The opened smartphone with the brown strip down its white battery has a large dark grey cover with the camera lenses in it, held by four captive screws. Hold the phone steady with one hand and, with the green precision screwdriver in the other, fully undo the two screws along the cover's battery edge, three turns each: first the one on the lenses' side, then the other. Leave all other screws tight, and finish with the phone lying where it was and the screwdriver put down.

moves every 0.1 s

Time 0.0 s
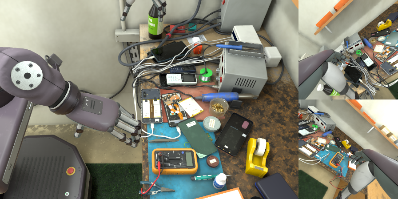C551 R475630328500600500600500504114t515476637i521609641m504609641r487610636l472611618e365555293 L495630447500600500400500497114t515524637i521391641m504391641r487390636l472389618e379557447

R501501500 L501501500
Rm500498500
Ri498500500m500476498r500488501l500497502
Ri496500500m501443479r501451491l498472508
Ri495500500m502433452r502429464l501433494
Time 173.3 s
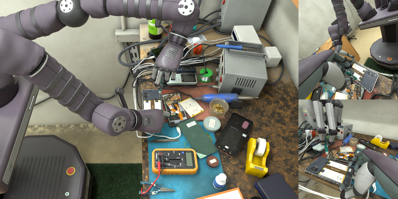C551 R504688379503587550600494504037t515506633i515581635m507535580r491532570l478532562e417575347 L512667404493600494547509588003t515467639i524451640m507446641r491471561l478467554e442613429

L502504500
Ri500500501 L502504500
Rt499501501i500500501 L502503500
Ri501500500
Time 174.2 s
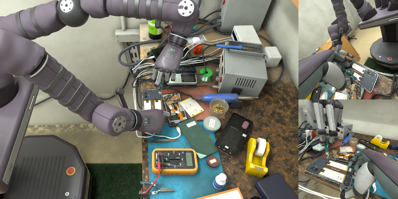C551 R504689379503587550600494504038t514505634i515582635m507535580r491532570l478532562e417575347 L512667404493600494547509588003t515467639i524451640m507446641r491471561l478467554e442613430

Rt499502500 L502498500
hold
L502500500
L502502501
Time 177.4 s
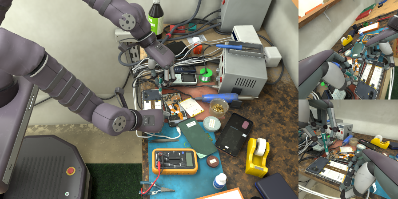C551 R504689379503587550600494504037t514506634i515580634m507535580r491532570l478532562e417575347 L511668403505600492415508551003t515467639i524451640m507446641r491471561l478467554e412570436

Rt499500500i499500500 L500503498501484500500
L501503499501485500500
Ri500501500 L500503498501486500500
L501503497501486501500
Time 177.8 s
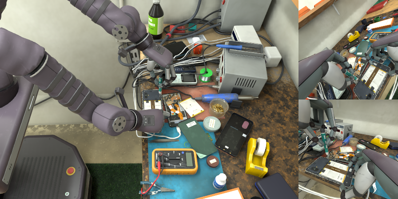C551 R504689379503587550600494504038t514505634i515581634m507535580r491532570l478532562e417575347 L511668403506600493406508534003t515467639i524451640m507446641r491471561l478467554e409567426

L501503498501486501500
Rt499501500 L501503498501487501500
L501504498501487500500
L501504498501487500500
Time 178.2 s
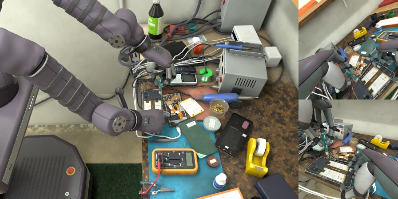C551 R504689379503587550600494504038t513505634i515581634m507535580r491532570l478532562e417575347 L511668403507600494402508517003t515467639i524451640m507446641r491471561l478467554e407565414

L501503498501486501500
L501503498501486501500
L501503497501486501500
L501504497501486501500
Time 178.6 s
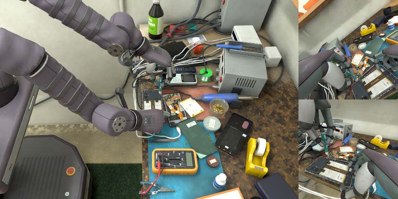C551 R504689379503587550600494504038t513505634i515581634m507535580r491532570l478532562e417575347 L511668403508600496400508499003t515467639i524451640m507446641r491471561l478467554e406566401

L501504497501486501500
L501503497501485501500
L501503497501484501500
L501503497501486501500
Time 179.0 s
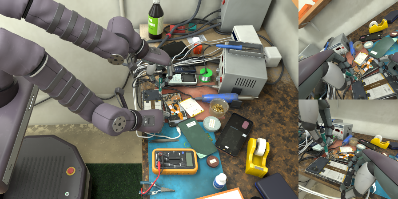C551 R504689379503587550600494504038t513505634i515582634m507535580r491532570l478532562e417575347 L511668403508600497402507480003t515467639i524451640m507446641r491471561l478467554e404571386

Rt500502499 L501503497501491500500
hold
hold
Rt501501500
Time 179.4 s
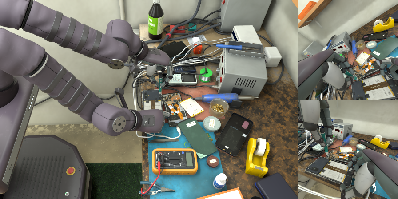C551 R504689379503587550600494504037t514506633i515582634m507535580r491532570l478532562e417575347 L511667403509600498404508474003t515467639i524451640m507446641r491471561l478467554e403573380

hold
L501501500500500500500
L501498499500500501500
Ri500499501 L501495498501504501500
L502490497501517502500
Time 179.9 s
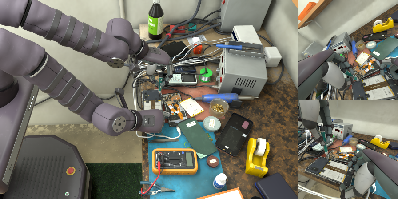C551 R504689379504586550600494504037t514506633i515581635m507535580r491532570l478532562e417575347 L511666403508600499403508477003t515467639i524451640m507446641r491471561l478467554e403573380

Rt500501500 L501490498501528501500
R501502500t500500501 L502492501500534501500
L502496500500535500500
Ri500500499 L503497501499534500500
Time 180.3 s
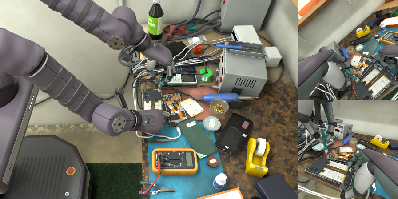C551 R504688379504586550600493504038t514505634i515581635m507535580r491532570l478532562e417575347 L511664403505600497402506517003t515467639i524451640m507446641r491471561l478467554e405565406

Rt499501500 L502497501499534500500e508502577
Ri499500499 L502497502499535500500
L502498501499538500500
L503499501498544500500e520525553
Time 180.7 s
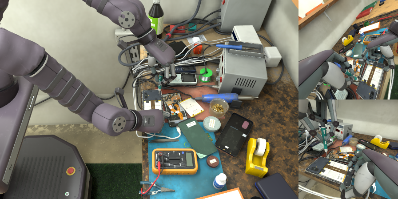C551 R504689379504586550600494504037t514506634i515582634m507535580r491532570l478532562e417575347 L511663403503600495418505558003t515467639i524451640m507446641r491471561l478467554e410568431

Rt499501499 L503500501498550500500
L503500501497557500500
Ri500499500 L504501500498562501500
Rt500501500 L504503500498564501500
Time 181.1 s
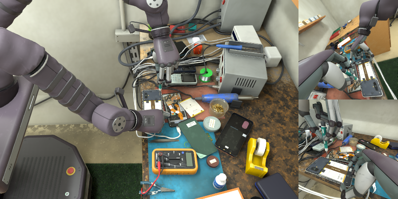C551 R504689379504587550600494504037t513506633i515582634m507535580r491532570l478532562e417575347 L512663403498600493476506597003t515467639i524451640m507446641r491471561l478467554e422582443

L504506499498563501500
L503508500498555501500e546567471
L502509500499546501500e539563459
L501508501500532502500e526550463
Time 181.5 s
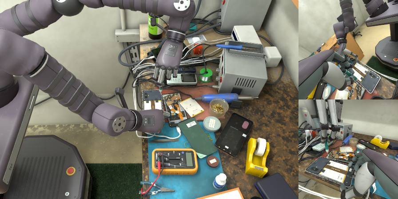C551 R504689379504587550600493504037t513506634i515581634m507535580r491532570l478532562e417575347 L512665403494600494540508591003t515467639i524451640m507447641r491471561l478467554e439606434

L500506500500517502500e514528476
hold
Rt500501500
Ri501499500
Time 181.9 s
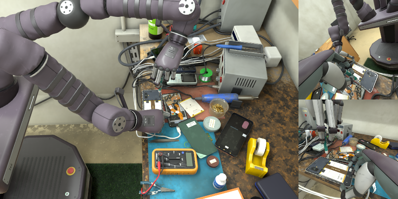C551 R504689379504587550600494504037t513506634i515581634m507535580r491532570l478532562e417575347 L512665403492600495548508587003t515467639i524451640m507447641r491471561l478467554e442613428

hold
L503503500
L504505501
L504507501
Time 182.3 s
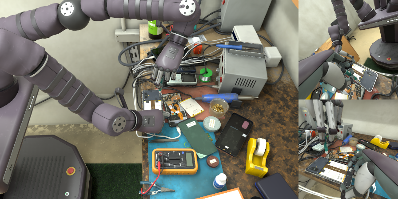C551 R504689379504587550600494504037t514506634i516581634m507535580r491532570l478532562e417575347 L512666404492600495548508587003t515467639i524451640m507447641r491471561l478467554e443614427

L503507500
L502505500
Ri499500500
Rt500500501
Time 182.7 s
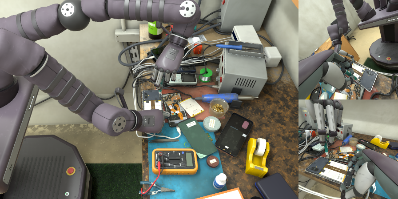C551 R504689379503587550600494504037t514506634i515581634m507535580r491532570l478532562e417575347 L512667404492600495548508587003t515467639i524451640m507446641r491471561l478467554e443615427

Ri499500501
hold
hold
Ri500501500 L503503500
hold
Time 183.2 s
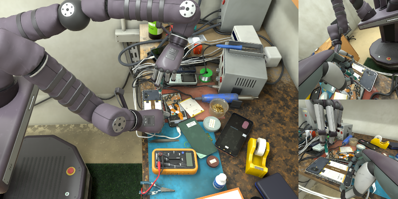C551 R504688379504586550600493504037t514505635i515581635m507535580r491532570l478532562e417575347 L512668404492600495548508587003t515467639i524451640m507446641r491471561l478467554e443615427

Rt499500500 L502503500500496500500
Rt499500499 L502503499501489500500
L501503500501482500500
Ri499501500 L501503500500478500500
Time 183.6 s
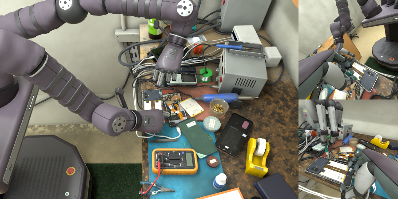C551 R504689379504586550600493504038t513505634i515581635m507535580r491532570l478532562e417575347 L512668403493600495538508592003t515467639i524451640m507447641r491471561l478467554e441610433

Rt501499500 L500502501500476500500
Rt502498500 L500503501500474500500
Rt502497500 L500502501500471500500
L500502501500469499500
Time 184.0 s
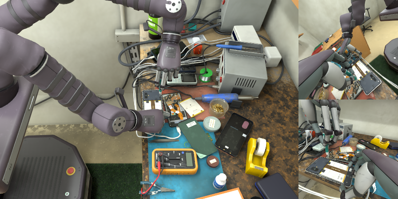C551 R504689379504586550600493504039t514504634i515581635m507535580r491532570l478532562e417575347 L512668403495600493507507599003t515467639i524451640m507446641r491471561l478467554e433598443

L499503500501467499500
L499503499501465499500
L500502499501463500500
Ri500501500 L500502500500461500500
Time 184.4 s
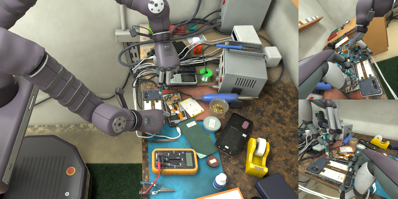C551 R504689379504586550600493504041t515502634i515581635m507535580r491532570l478532562e417575347 L512668403499600493465506593003t515467639i524451640m507446641r491471561l478467554e423585446

L499503499500463499500
L499502499501466499500
L499502498501471499500
Ri500501500 L501502498501475500500
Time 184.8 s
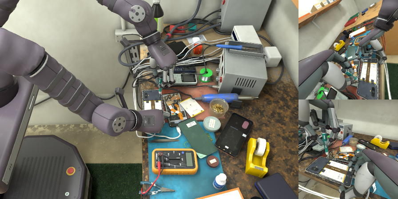C551 R504689379504587550600494504041t515502634i515581635m507535580r491532570l478532562e417575347 L511668403503600493428507569003t515467639i524451640m507446641r491471561l478467554e415574441

L501503498501479500500
L501503498501481500500
L501502498501482500500
L500502498501484500500
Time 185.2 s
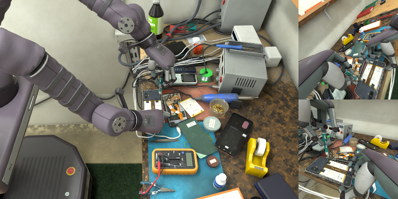C551 R504689379504587550600494504041t515502634i515582634m507535580r491532570l478532562e418575347 L511668403504600494413507549003t515467639i524451640m507446641r491471561l478467554e411569432

L501503498501485500500
L501503498501486500500
L501503498501486500500
L501503498501486500500
